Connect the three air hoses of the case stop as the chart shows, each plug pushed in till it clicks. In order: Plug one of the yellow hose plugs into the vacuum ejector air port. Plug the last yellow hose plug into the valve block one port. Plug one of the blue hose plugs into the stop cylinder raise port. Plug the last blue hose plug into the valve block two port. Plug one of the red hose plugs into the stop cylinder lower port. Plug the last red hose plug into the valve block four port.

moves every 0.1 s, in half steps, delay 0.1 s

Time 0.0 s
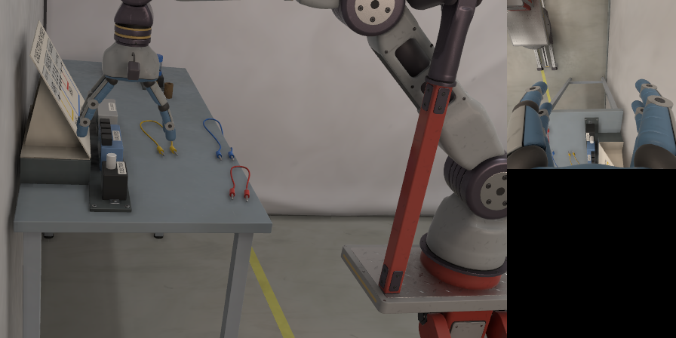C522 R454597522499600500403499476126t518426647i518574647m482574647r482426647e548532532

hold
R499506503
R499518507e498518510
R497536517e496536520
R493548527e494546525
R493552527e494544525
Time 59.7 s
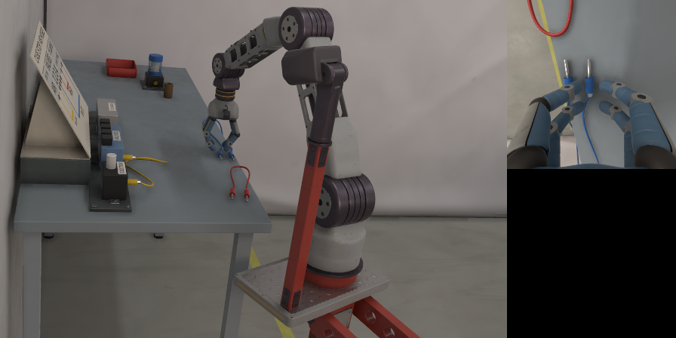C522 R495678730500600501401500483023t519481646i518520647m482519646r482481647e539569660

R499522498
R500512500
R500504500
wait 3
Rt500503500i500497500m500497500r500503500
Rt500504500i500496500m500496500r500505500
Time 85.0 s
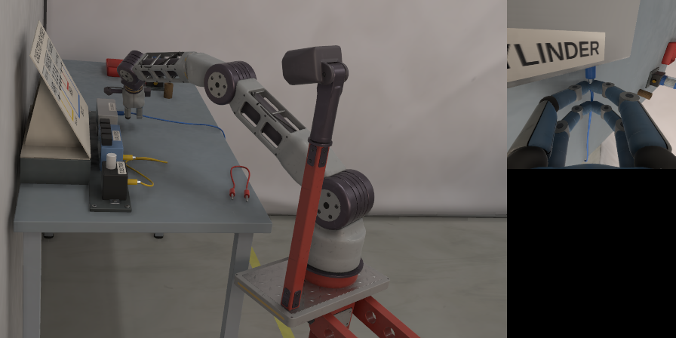C522 R422673772494577564482436575000t518491647i518505646m482505647r482495647e497612672

hold
hold
hold
hold
hold
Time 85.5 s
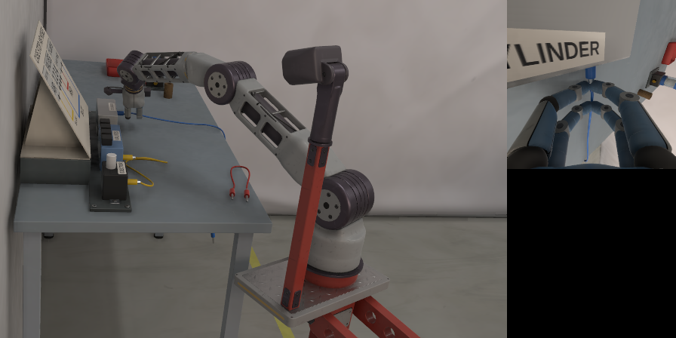C522 R422673772494577564482436575000t518491647i518505646m482505647r482495647e497612672

hold
hold
hold
hold
hold
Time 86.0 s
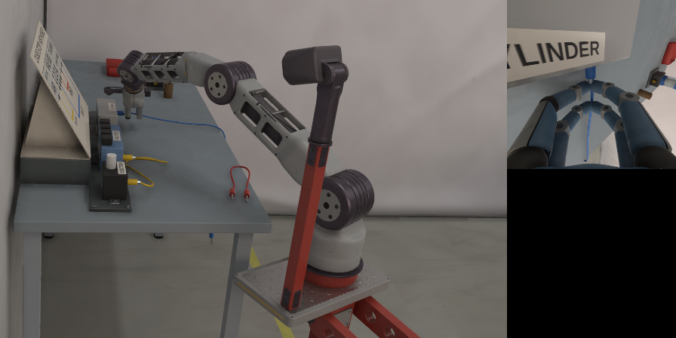C522 R422673772494577564482436575000t518491647i518505646m482505647r482495647e497612672

hold
hold
hold
hold
hold
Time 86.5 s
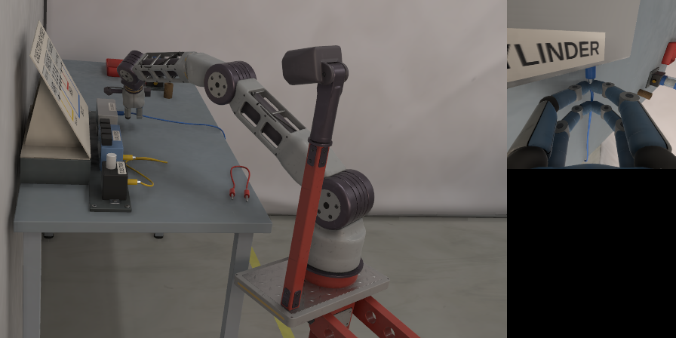C522 R422673772494577564482436575000t518491647i518505646m482505647r482495647e497612672

hold
hold
hold
hold
hold
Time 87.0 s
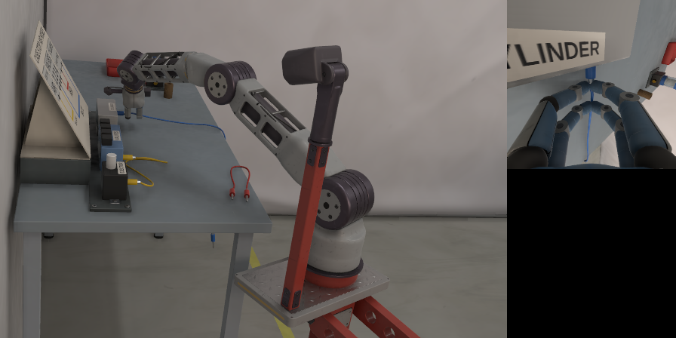C522 R422673772494577564482436575000t518491647i518505646m482505647r482495647e497612672

hold
hold
hold
hold
hold
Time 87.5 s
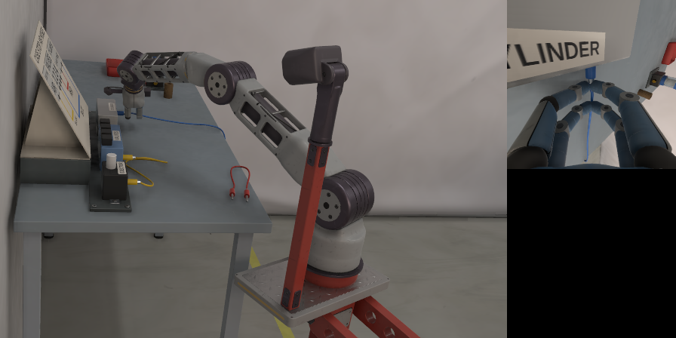C522 R422673772494577564482436575000t518491647i518505646m482505647r482495647e497612672

hold
hold
hold
hold
hold
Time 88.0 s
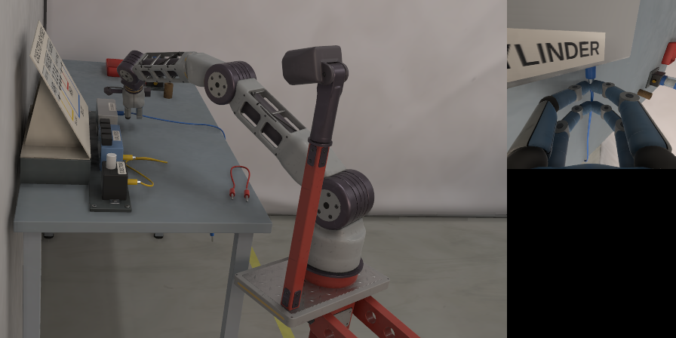C522 R422673772494577564482436575000t518491647i518506647m482505647r482495647e497612672

hold
hold
hold
hold
hold
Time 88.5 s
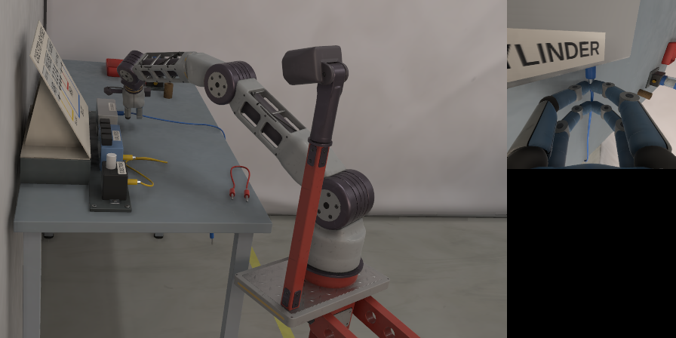C522 R422673772494577564482436575000t518491647i518506647m482505647r482495647e497612672

hold
hold
hold
hold
hold
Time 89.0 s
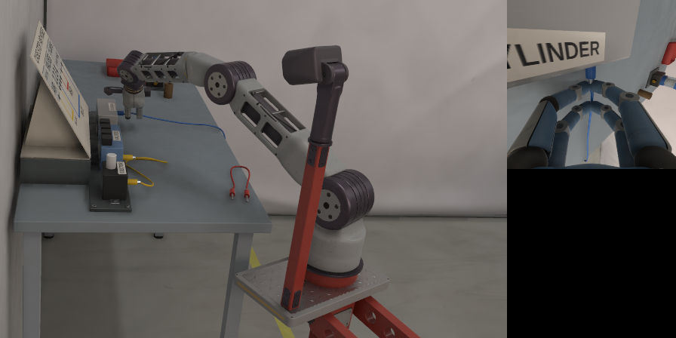C522 R422673772494577564482436575000t517491647i518506647m482505647r482495647e497612672

hold
hold
hold
hold
hold
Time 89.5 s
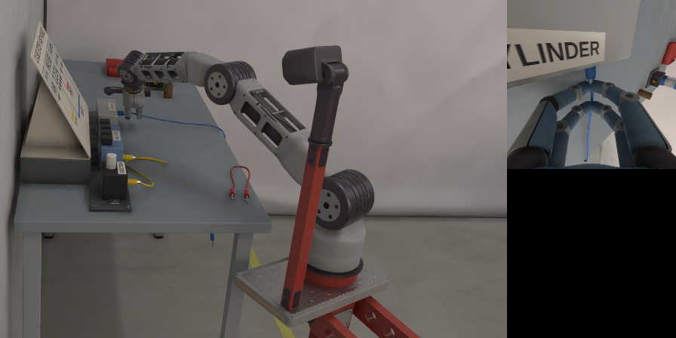C522 R422673772494577564482436575000t518491647i518506647m482505647r482495647e497612672

hold
hold
hold
hold
hold
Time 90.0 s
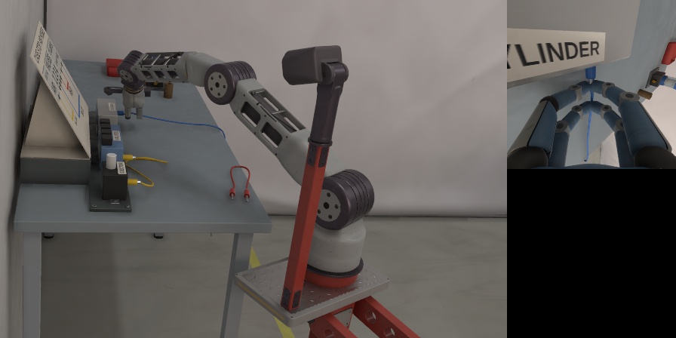C522 R422673772494577564482436575000t518491647i518506647m482505647r482495647e497612672

hold
hold
hold
hold
hold
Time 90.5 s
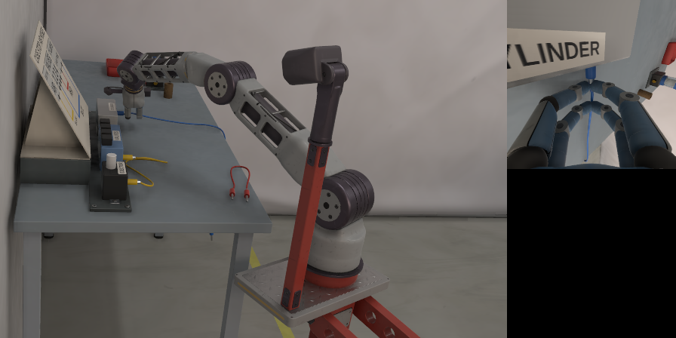C522 R422673772494577564482436575000t518491647i518506647m482505647r482495647e497612672

hold
hold
hold
hold
hold
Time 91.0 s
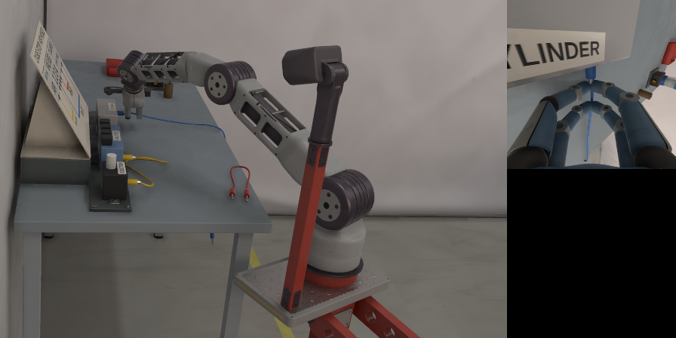C522 R422673772494577564482436575000t518491647i518506647m482505647r482495647e497612672

hold
hold
hold
hold
hold
